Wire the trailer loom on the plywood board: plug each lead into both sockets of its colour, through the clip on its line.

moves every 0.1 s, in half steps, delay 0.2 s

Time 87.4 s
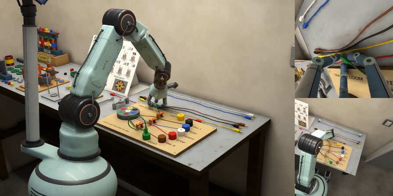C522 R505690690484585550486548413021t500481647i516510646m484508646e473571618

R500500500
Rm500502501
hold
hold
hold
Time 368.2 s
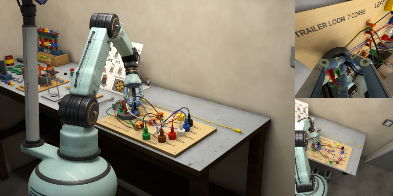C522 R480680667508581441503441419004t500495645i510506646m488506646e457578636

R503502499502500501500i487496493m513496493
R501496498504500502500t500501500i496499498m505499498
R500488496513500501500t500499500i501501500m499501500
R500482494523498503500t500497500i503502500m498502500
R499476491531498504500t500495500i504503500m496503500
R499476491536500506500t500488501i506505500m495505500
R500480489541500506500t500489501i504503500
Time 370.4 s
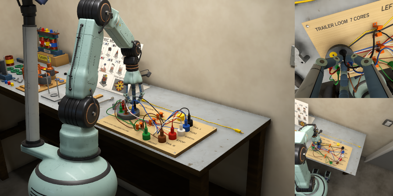C522 R479674665500599490506490401008t500489646i512507646m490506646e452559608

R500514500t500502499i497498499m503498499
R500516500t500506497i492495496m508495495
R500516500
Rt500507497i492495495m510494495
R500512500t500508496i491494494m511494494
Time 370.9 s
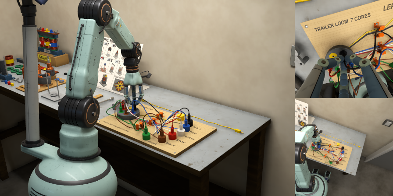C522 R479676665500599490506490401003t500492646i509506647m491505647e452559609

hold
Rt500509495i489493493m513493493
R500510500i488493493
R502502501t500504497i493495495m508495495
R502494501t500494500i501500499m498501499
R502484501t500488501i507504501m492505500
R498474499t500488501i509505501m491506500
R491462494m492505501
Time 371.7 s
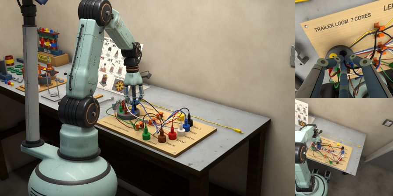C522 R480676665500599489506489401005t500490646i509505645m491505646e452559609

R487448488t500497500i504502500
R485432483500498500500m499500500
R489420480498492499500
R510422476497476497500
R537432474498456495500
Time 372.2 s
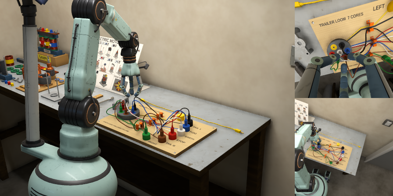C522 R477662662501599490508490401024t500480647i518510647m483510647e448555601

R566450471495434491500
R587466466489418489500
R599476463483408489500
R602484462478406491500
R604496462470408494500
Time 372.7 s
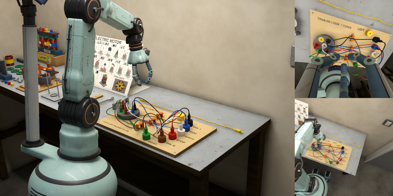C522 R493647654513598489559483421024t500480647i518510646m483510646e444552591

R606506463464408498500
R608516464458408502500
R608522462454406507500
R611526461452406513500
R611526461451408515500
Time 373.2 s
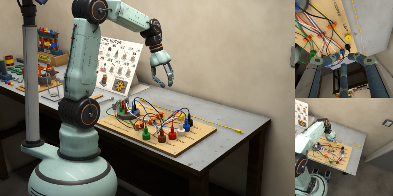C522 R522647643528593478596472502024t500480647i518510646m483510646e450554596

R608528464449410518500
R608534464445408523500
R606544467444408527500
R601552470444412531500
R596558472443414535500
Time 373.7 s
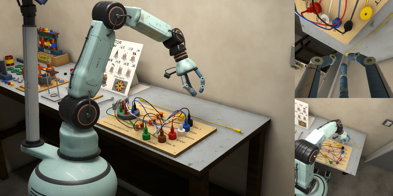C522 R552654633536586463558510581024t500480647i518510646m483510646e466562606

R595562474442414537500
R590564474444418536500
R583564476449424535500
R569564478458440528500
R550562484471460518500
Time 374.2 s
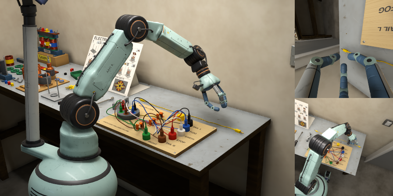C522 R578670625542577452476561576024t500480647i518510646m483510646e485577614

R531560489485476511500
R515552491
R507534494498498499500
R502522494
R501510498
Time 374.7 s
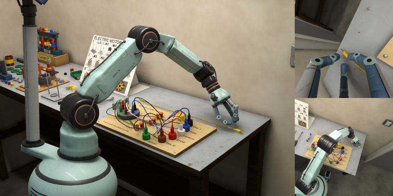C522 R588684621545573449450568554024t500480647i518510646m483510646e496589617

hold
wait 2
R503502499
R505504498502502501500
R507506494
R507506494500502500500
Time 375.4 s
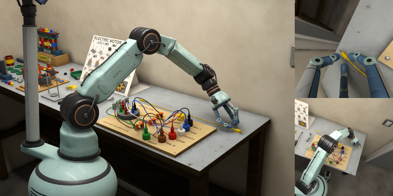C522 R588686620546573449450568554024t500480647i518510646m483510646e497590617

R507504494501502498500
R507504494501502498500
R507504494500502500500
R507506494500502500500
R508506497500502500500
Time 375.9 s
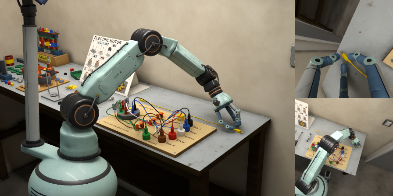C522 R590688619545573449452568555024t500480647i518510646m483510646e499592617

R508506497500502500500
R504506495500502500500
R502508496
R501508498
R502506501
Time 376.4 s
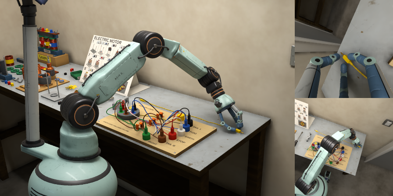C522 R592690617544573448453568556024t500480647i518510646m483510646e501594617

R500506500
R500508500
R500508500
R500500500
Ri500502501m500502501
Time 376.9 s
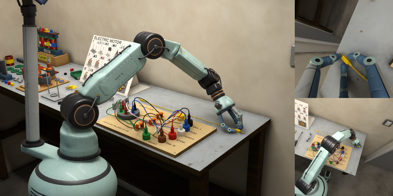C522 R592691617544573448453568556023t500480647i518508646m483509646e501595617

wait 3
Ri500502500m499501500
Rt500505500i496499500m504498500
R500502500i496498500
R500504500t500505500i496498500
R500504500t500505500i496498500m505498500
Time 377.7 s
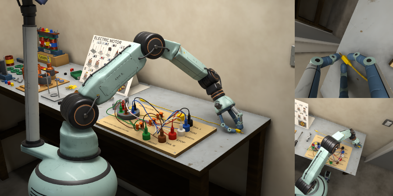C522 R592691617544573448453568556020t500482647i516509646m484509647e501595617

R500506500t500505500i496498500m504498500
Rt500505500i500501500m500501500
R501506498t500505500
Rt500505500
Rt500502499i496500499m505500499
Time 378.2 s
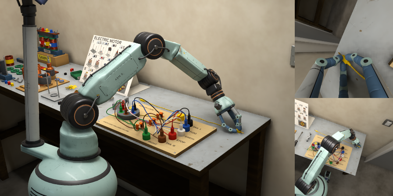C522 R592692617544573448453568556010t500490647i513505646m487505646e501595617

Rt500504497i492497497m509497497
R500506500
Rt500506497i491497497
Rt500507497i490497496m510497496
hold
Rt500508495i489497494m512496494
Rt500509495i487496494m513496493
Rt500510494i486495493m514495492
R500502500
R499488502
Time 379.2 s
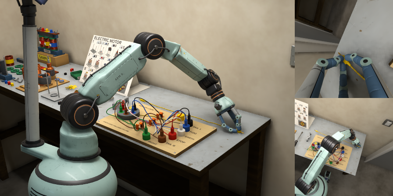C522 R592692617544573448453568556006t500492646i512504646m489504646e501595617

R493468506
R482438518502496501500t500505498i485495492m515495492
R469412528501494503500i484495492
R456390540500490504500m516495492
R446376549503488503500
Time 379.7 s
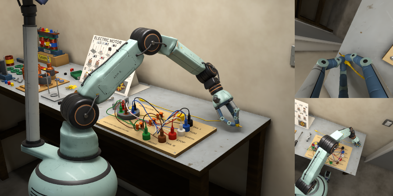C522 R589682620545574449451567556004t500495644i512504646m489504646e498591617

R437374561503488503500
R434382568502490505500
R429388584502494505500
R426398593502498505500
R421406600501500507500t500504498i483495491m517495491
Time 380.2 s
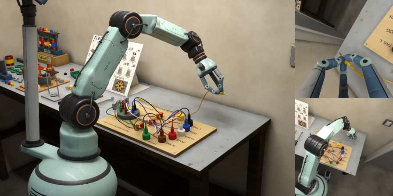C522 R573650636547576456444564552004t500495644i512504646m489504646e480573614

R420408601503502508500
R423412600506502507500
R424420601508500507500i484496491m516496491
R430446603508496507500
R437482606507494505500m517496491
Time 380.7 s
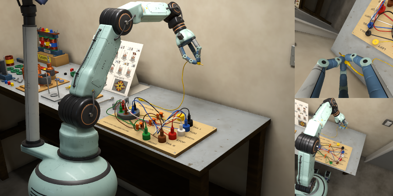C522 R551624663543581459440559554004t500495644i512504646m489505646e470571620

R449530609504492502500i483497491
R458570608502494501500t500503498
R465596585502508501500t500503499
R469608556504526502500
R471608512503546499500
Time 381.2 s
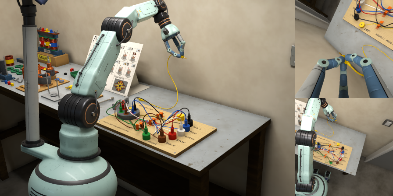C522 R536629692542583464436555553004t500495644i511505646m489505646e469582636

R473604472499558497500t500502499
R475588440491546496500
R474572420483524493500
R471558411482504491500
R469550406482488491500
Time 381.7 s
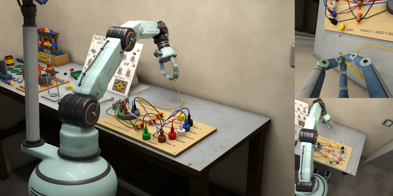C522 R528656687527580447463560571004t500495645i511505646m489505646e471594644

R470546404486480492500m518497490
R471548402490478494500t500501499
R471548406493476495500
R471548411494474498500
R472546426494470498500t500501500i482497490
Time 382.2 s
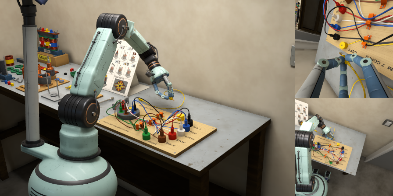C522 R521670660542570442460571558004t500495645i511505646m489505646e465578633

R476542447496468498500
R482534469496472498500
R491522485498480499500
R498512495498488499500
hold
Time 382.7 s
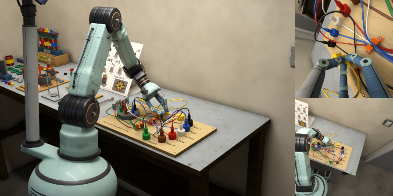C522 R515681645558567453449575542004t500494645i511505646m489505646e459570626

R500500500499500502500
hold
hold
R500514500493500491500
R501526498486500481500
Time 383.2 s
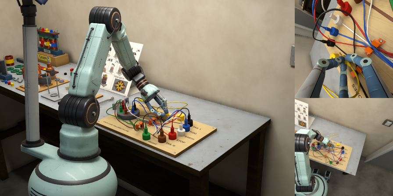C522 R515682645559567455447575540004t500494645i511505646m489505646e459570625

R498528499491500485500
R499524497
R499514497
Rt500507496i486493492m514493492
hold
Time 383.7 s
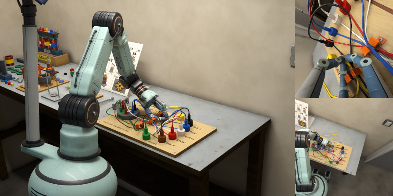C522 R515687644565558451454581536004t500494645i511505646m489505646e460576633

hold
hold
hold
hold
hold
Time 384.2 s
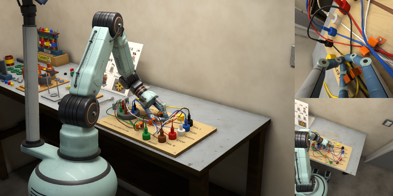C522 R515687644565558451454581536004t500495644i512504646m489504646e460576633

hold
R508500497497498501500
R516498492
R523498490499502502500
R527498492501506503500
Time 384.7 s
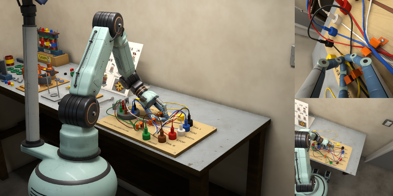C522 R516687644565558451453581534004t500495644i512504646m489504646e461576633

R527496498502506501500
R525492502502506501500
R523480507503504503500
R521466506503504503500
R515450506503504503500
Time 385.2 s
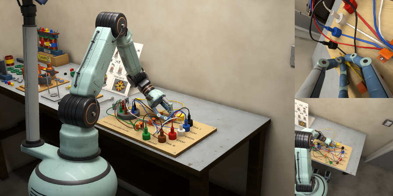C522 R523686643562560449453580538004t500495644i512504646m489504646e464576631

R509438506504502506500
R507432505506502507500
R507432505506502507500
R507430505506500507500
R509432506506500507500
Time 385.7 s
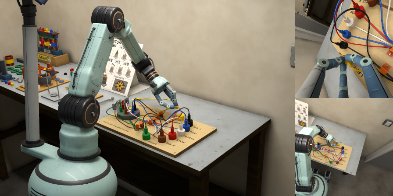C522 R526671645557565450450576542004t500495644i512504646m489504646e462569623

R524434503506502507500
R546436504506504507500
R570442503504506506500
R594446502502508505500
R606448500503506503500
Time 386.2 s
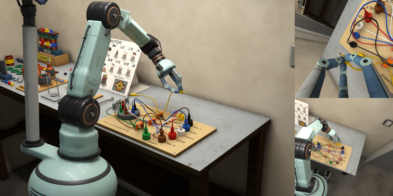C522 R534653646551572453446569548004t500495644i512504646m489504646e460563614

R608450499505502504500
R597456496507496509500
R570474498509488515500
R522504498511478526500
R475532498516466541500
